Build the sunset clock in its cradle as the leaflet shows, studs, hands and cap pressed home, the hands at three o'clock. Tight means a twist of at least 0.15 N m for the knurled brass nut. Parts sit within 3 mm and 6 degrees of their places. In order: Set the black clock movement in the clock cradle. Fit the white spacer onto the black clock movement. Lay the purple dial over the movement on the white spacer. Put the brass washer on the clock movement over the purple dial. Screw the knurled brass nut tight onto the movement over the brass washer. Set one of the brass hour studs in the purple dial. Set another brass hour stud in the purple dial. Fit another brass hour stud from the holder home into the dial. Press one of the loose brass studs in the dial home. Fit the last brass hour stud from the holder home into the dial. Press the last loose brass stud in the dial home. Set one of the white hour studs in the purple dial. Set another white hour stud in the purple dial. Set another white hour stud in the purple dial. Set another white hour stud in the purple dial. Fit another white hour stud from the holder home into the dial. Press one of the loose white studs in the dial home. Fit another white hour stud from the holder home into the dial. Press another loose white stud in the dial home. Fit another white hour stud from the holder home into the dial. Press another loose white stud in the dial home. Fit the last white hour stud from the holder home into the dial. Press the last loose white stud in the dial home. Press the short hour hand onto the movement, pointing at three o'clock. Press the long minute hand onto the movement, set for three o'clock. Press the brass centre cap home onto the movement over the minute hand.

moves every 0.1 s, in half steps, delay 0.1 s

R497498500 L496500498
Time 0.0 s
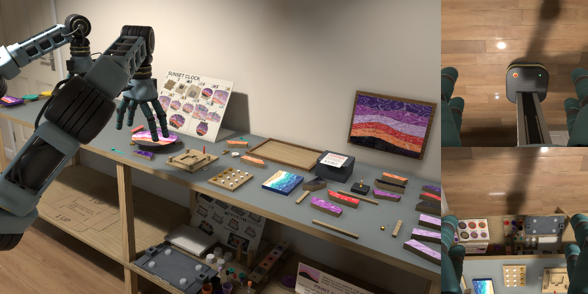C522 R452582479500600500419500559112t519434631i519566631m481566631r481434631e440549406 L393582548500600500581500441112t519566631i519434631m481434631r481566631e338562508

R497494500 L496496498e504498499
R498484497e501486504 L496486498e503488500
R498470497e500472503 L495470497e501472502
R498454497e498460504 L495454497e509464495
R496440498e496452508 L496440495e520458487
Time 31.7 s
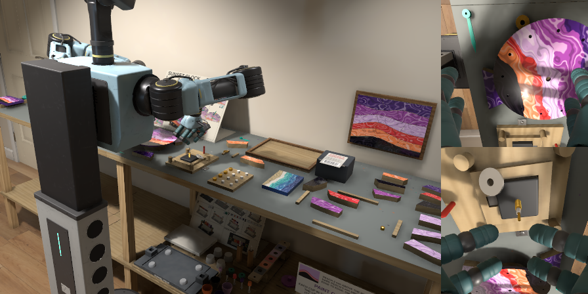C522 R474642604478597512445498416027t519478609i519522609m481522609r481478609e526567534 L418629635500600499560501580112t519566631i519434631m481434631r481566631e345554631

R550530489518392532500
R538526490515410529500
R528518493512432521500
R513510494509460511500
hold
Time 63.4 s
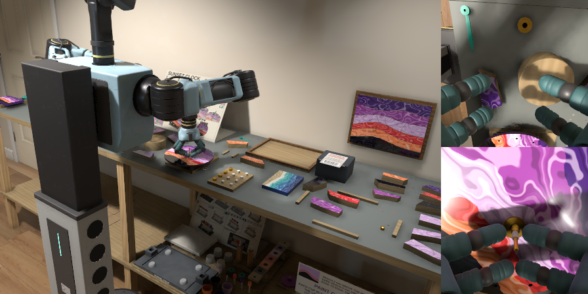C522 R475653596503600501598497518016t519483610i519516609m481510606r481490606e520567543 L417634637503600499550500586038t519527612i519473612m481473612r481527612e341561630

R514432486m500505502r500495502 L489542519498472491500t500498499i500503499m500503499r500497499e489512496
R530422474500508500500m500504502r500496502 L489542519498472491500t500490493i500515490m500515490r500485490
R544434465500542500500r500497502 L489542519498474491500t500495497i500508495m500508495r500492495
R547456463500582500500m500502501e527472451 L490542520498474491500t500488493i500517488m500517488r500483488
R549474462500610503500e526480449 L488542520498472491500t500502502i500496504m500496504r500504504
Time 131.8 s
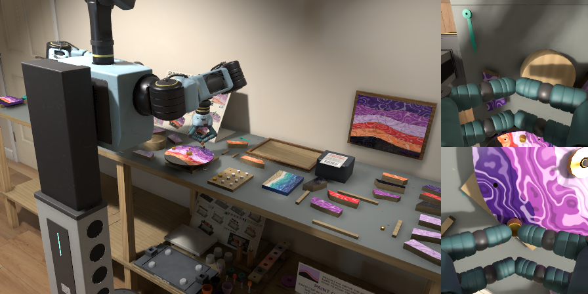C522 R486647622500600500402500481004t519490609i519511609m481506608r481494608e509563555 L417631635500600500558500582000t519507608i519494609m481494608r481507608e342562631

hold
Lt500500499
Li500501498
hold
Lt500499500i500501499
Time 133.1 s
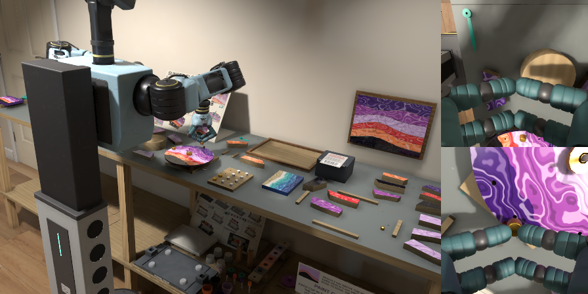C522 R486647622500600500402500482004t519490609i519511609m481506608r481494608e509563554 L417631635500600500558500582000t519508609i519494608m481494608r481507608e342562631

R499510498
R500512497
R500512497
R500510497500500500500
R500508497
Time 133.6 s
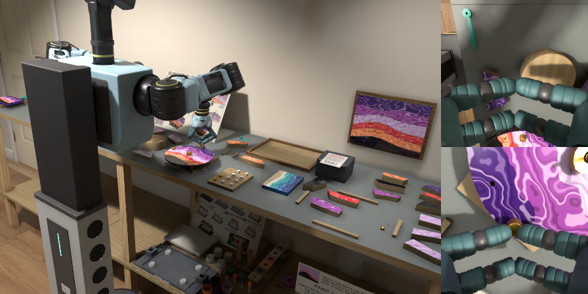C522 R486649622500600500402500482004t519490609i519511609m481506608r481494608e508565555 L417631635500600500558500582000t519508608i519494608m481494608r481507608e342562631

R500506497
R500504497
hold
R500502497
hold
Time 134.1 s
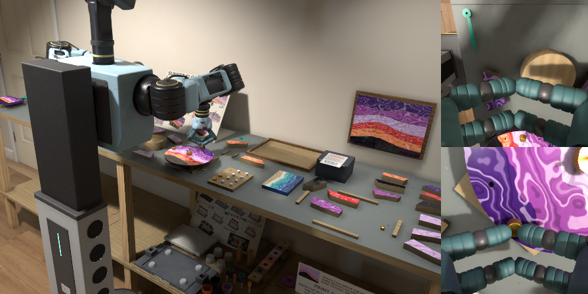C522 R486651622500600500402500482004t519490609i519511609m481506608r481494608e508565555 L417631635500600500558500582000t519508608i519494608m481494608r481507608e342562631

R500502497
R500504497
R500504497
R500504497
hold
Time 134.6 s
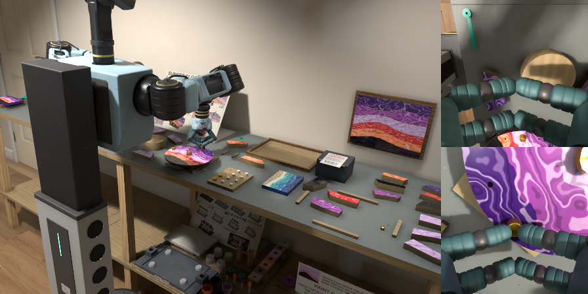C522 R486652622500600500402500482004t519490609i519511609m481506608r481494608e508566555 L417631635500600500558500582000t519508608i519494608m481494608r481507608e342562631

hold
hold
Rt500502499i500496498m500497498r500503498
Rt500501500i500499500m500499500r500501500
R500498497t500498500i500502500m500502500r500498500
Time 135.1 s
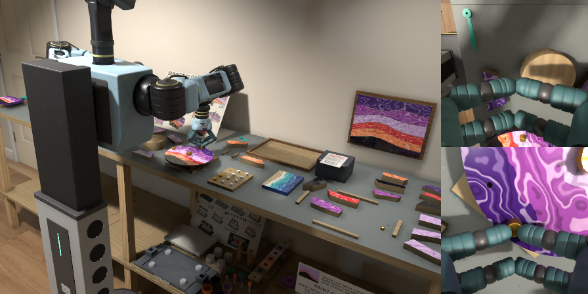C522 R486652622500600500402500482004t519490609i519511609m481506608r481494608e508566555 L417631635500600500558500582000t519508608i519494608m481494608r481507608e342562631

R501494494t500496500i500504500m500504500r500496500
R503480488t500495500i500505500m500506500r500494500
R507464474500496500500t500497500i500503500m500507500r500493500
R519464440500478500500
R532474401500458500500e564456432 Lr500499499
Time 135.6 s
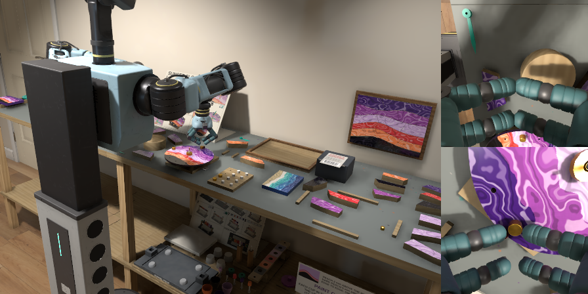C522 R487647618500600500403500478013t519485609i519515609m481513609r481487609e512562552 L417631635500600500558500582000t519508608i519494608m481494608r481507608e342562631

R541490371498442501500e573460412
R544500356498436501500
R545508350497434500500
R543514351497432500500e564502381
R539526359497436500500e559536375
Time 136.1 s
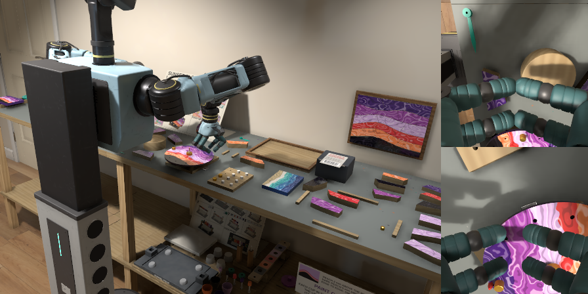C522 R497647588500600501423501436013t519485609i519515609m481515609r481485609e528555528 L418631635500600500558500582000t519508608i519494608m481494608r481507608e342562631

R536536375498442501500e547550379 Lr500498499
R528546406497462500500e529552414
R517550444e514550450
R506546475497494500500
R501536492
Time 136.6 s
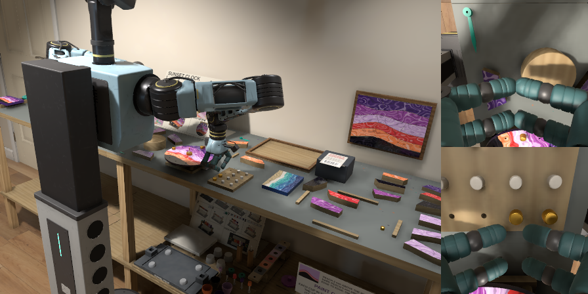C522 R502657570500600500443500418013t519485609i519515609m481515609r481485609e535566511 L418631635500600500558500582000t519508608i519494608m481494608r481507608e342562631

R500522497
Lt500498500
hold
R499498498
Lt500499499
hold
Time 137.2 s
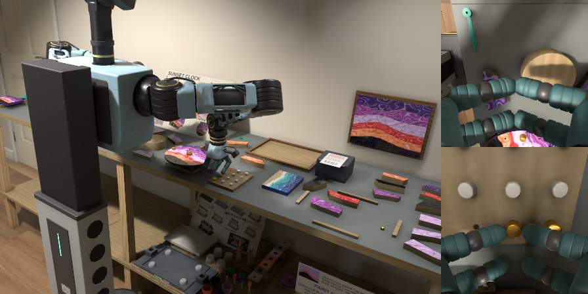C522 R502659570500600500443500418013t519485609i519515609m481515609r481485609e535567511 L418631635500600500558500582000t519507609i519494609m481494608r481507608e342562631

hold
hold
R498498501
hold
hold
R499500498
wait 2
Rt500505500i500495500m500496500r500504500
hold
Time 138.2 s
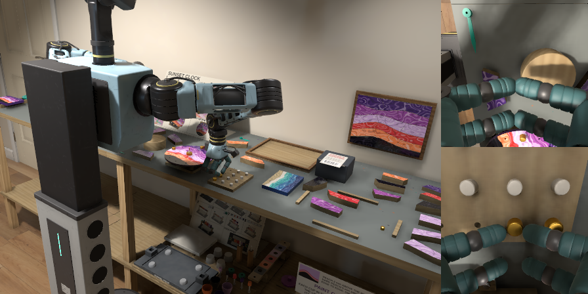C522 R502659570500600500443500418013t519486609i519515609m481515609r481485609e535567511 L418631635500600500558500582000t519507609i519494609m481494608r481507608e342562631

Rt500505500m500496500r500504500
Rt500499500i500501500m500496500r500504500 Lt500500499
Rt500499500i500501500m500496501r500504501
Rm500496500r500504500
Rm500495500r500505500 Li500501499
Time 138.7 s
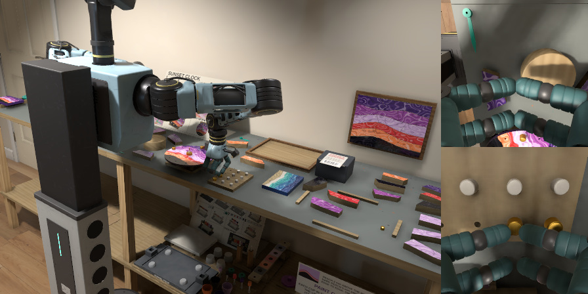C522 R502659570500600500443500418007t519489609i519512609m481509609r481492609e535567512 L418631635500600500558500582000t519508608i519494609m481494608r481507608e342562631

Rt500501499i500498499m500499499r500501499 Lt500499500
Rt500503499i500496498m500498498r500502498
Rm500498497r500502497
R500496497t500503499i500496498m500497498r500503498 L509504493i500502499
R500488497i500496498m500497498r500503498 L526512485
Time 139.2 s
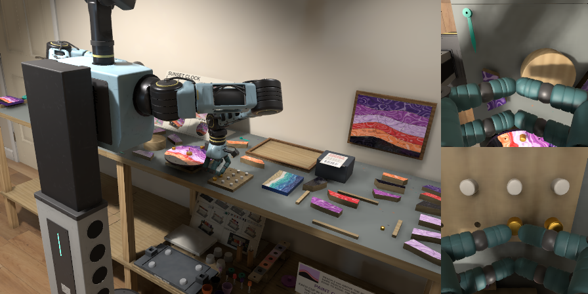C522 R502659570500600500443500418005t519490609i519511608m481507608r481494608e535567511 L418631635500600500558500582000t519508609i519494609m481494608r481507608e343562631

R497478502t500503498i500495497m500496497r500504497 L550524470
R491470512t500504498i500494497m500495497r500505497 L573536457
R480464529t500504497i500493496 L592546448
R462460553 L601550444500498500500
R449462574 L602552442e625514513
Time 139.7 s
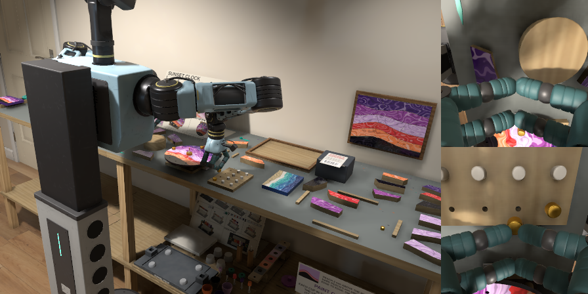C522 R499653575500600500443500418004t519490609i519511609m481506608r481494608e534565515 L434639626499600500558500582000t519508609i519495609m481494608r481507608e362563636

R439466584 L601552444t500498499
R442472579e465488588 L590546449
R453478563e471488566 L572536459
R468484540e478496546 L546522471
R482492519 L523510484
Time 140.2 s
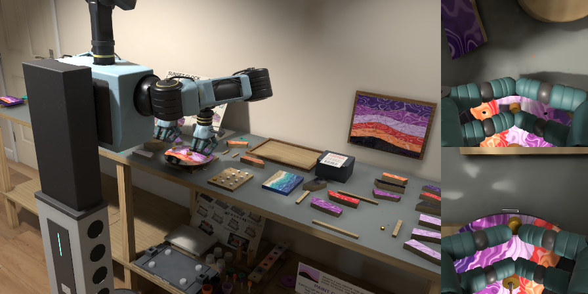C522 R488647591500600499443499418004t519490609i519511609m481506608r481494608e527563532 L453649616499600500557500582000t519507608i519495609m481494608r481507608e384567636

hold
Lt500499499
hold
hold
Li500501499
hold
R499498498
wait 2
R499502498
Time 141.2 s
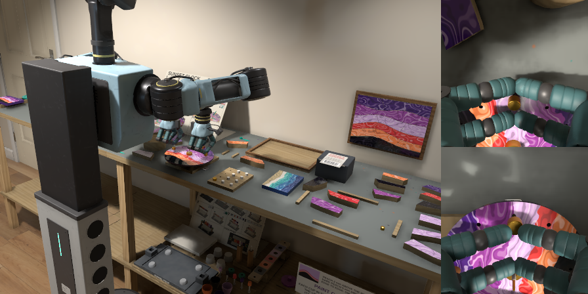C522 R487647592500600500443500418004t519490609i519511609m481506608r481494608e527563533 L454649616500600500557500582000t519507608i519494609m481494608r481507608e385568636

R500506500497500502500 L497500500500498500500
R500510500494500502500 L497502500
R498512501494500502500
R500512500 L499502498
R499510498498500501500 L499502498
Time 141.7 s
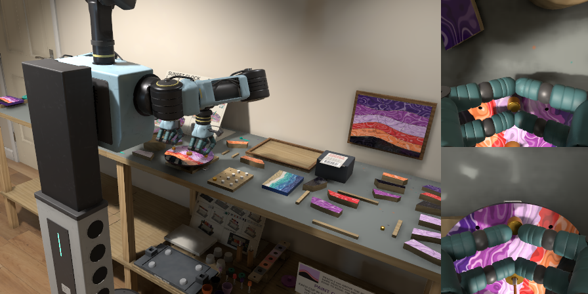C522 R488649592498600497443496418004t519490609i519511609m481506608r481494608e526565534 L454649616500600500556500583000t519507608i519494609m481494608r481507608e385568636

R499506498 L500502497
R499504498 L499502498
R499502498 L499502498
R499502498 L499504498
R499502498
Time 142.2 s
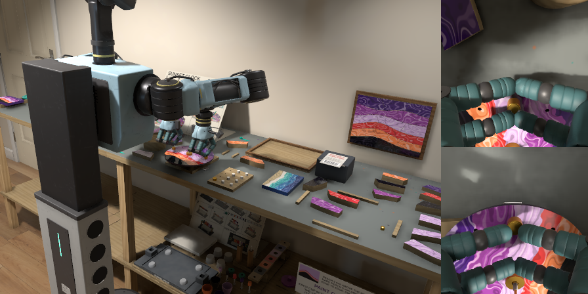C522 R488650592498600496443496418004t519490609i519511609m481506608r481494608e526565534 L454650616500600500557500582000t519507608i519494609m481494608r481507608e385568636

R499502498 L499502498
R499502498 L499502498
R499504498 L499502498
R499504498t500503498i500492494 L499502498
R499504498
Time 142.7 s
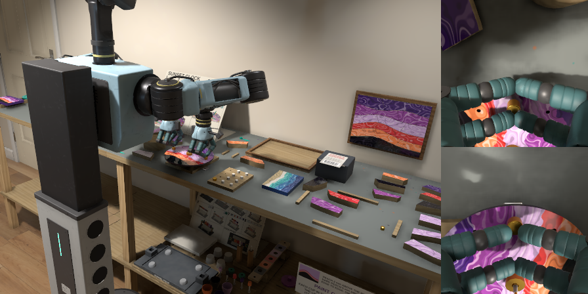C522 R488651592498600496443496418004t519490609i519511609m481506608r481494608e526566535 L454651616500600500557500583000t519507608i519494609m481494608r481507608e385569636

hold
hold
R499500498
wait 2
R499506498 L499510498
R499514498t500506496i500490492m500492494r500508494 L499520498
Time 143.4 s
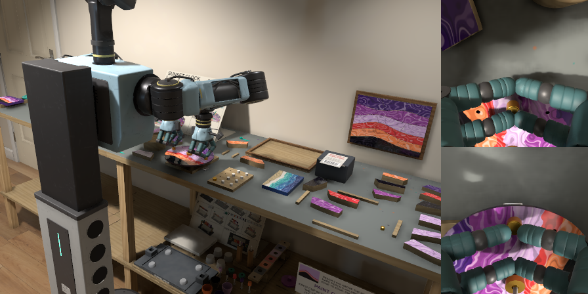C522 R488652592498600496443496418004t519490609i519510609m481506608r481494608e526566535 L454651616500600500557500583000t519507608i519494609m481494608r481507608e385569636

R499520498t500508495i500488490m500490492r500510492 L499526498
R499524498 L497530500m500501500r500499500
R499524498t500508495i500488492 L497530500
Lm500500503
R499516498 L497516500r500499504
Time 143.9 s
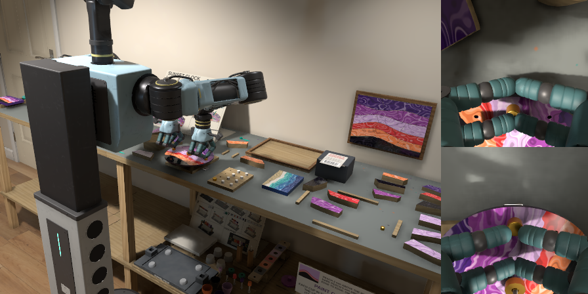C522 R488653592499600496443497418005t519490607i519511607m481505608r481495608e526567536 L454653616501600500556499583000t519507608i519494609m481494603r481507603e385570636

R499508498 L497506500
R499500498 L497496500r500500505
R499496498 L497488500m500499504r500500504
R499494498 L497488500
hold
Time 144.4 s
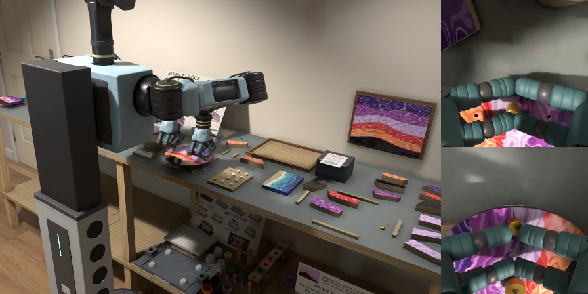C522 R488652592498600496443496418005t519490608i519511608m481505608r481495608e526567535 L454652616500600500556500583000t519507608i519494609m481493607r481507607e385569636

hold
R498498497
hold
Lm500501499r500499499
L499500498
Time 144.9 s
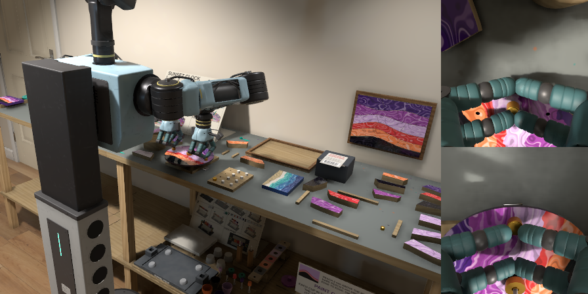C522 R488652592498600496443496418004t519490608i519511609m481505608r481495608e526566535 L454651616500600500557500583000t519507608i519494609m481493608r481507608e385569636

R499498498t500504497i500493495m500495496r500505496 L504490499
Rt500499500i500500499m500501500r500501500 L513472500m500502500r500498500
R499496498t500498500i500502500m500502500r500498500 L532466505500518500500
Rt500495500i500505500m500504500r500496500 L556472509500548500500
R499488496m500506500r500492500 L577486513500582500500t500499500m500502499r500498499
R503476490i500503500m500506500 L592498517500610500500
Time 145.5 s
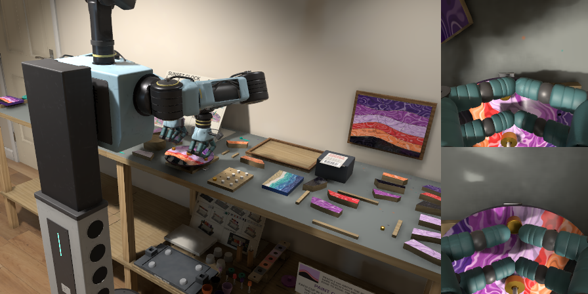C522 R487652592498600496443496418010t519487608i519513609m481509608r481492608e526566534 L460646617500600500570500572000t519507608i519494609m481493609r481507609e392568634

R509470470t500499501m500505501 L603506518499622498500
R519478440502500499500r500497501 L609512519500624497500
R526494411503500498500 L599512516500608497500
R531510394503500498500 L578508512502586496500
R531522394503500498500e528502404 L551506506502556496500
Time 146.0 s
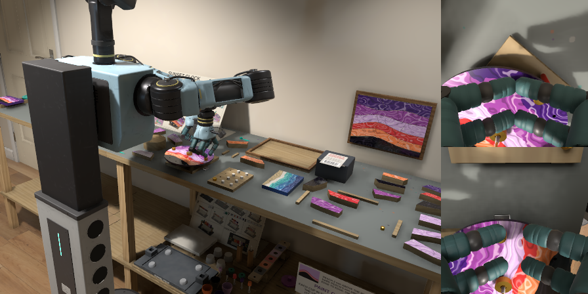C522 R491648581499600498443498418014t519485609i519515609m481514609r481486609e532563521 L483648622499600499600501493000t519507609i519494609m481493608r481507609e411574624

R529532401503500498500m500501500e519510411 L524502504
R521538423e514512428 L507502502502510499500i500502499
R512538450e508520455
R505536473e504524482
R500534490e503526498
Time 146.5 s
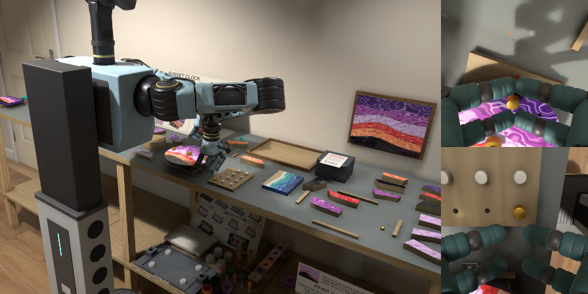C522 R497655563500600501443500418014t519485609i519515609m481515609r481485609e535567506 L488649622500600500597500475000t519507609i519494609m481493608r481507609e414575622

R499524496e498522501
hold
hold
R497500500 L496498498
hold
